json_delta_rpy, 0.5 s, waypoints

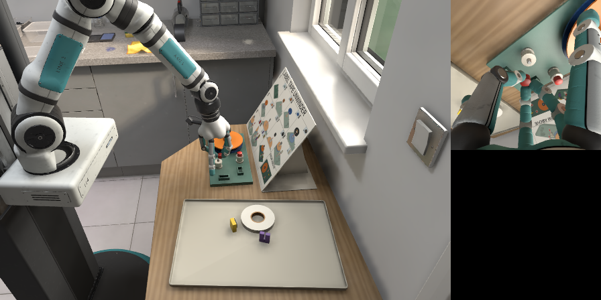R 497 242 93, 16 2 -99, 98 14 16, 12, tips 0 -14 146, 100 -32 140, 8 11 146, -9 11 146, -100 -32 140. Base. Camera 590 -693 820, -6 79 -60, 100 6 -2

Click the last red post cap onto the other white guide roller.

{"arm": {"position": {"x": -9.4, "y": 15.0, "z": -11.3}, "rotation": {"roll": -0.1, "pitch": 0.0, "yaw": 0.5}, "grip": 0.00, "thumb": {"thumb_x": 0.0, "thumb_y": 14.2, "thumb_z": -8.5}, "index": {"index_x": -0.1, "index_y": 0.1, "index_z": 0.5}, "middle": {"middle_x": -8.3, "middle_y": -11.9, "middle_z": -8.1}, "ring": {"ring_x": 8.2, "ring_y": -10.9, "ring_z": -7.3}, "little": {"little_x": 0.2, "little_y": 0.1, "little_z": 0.4}}, "base": {"forward": 0.2, "left": 0.0, "turn_left": 0.0}}
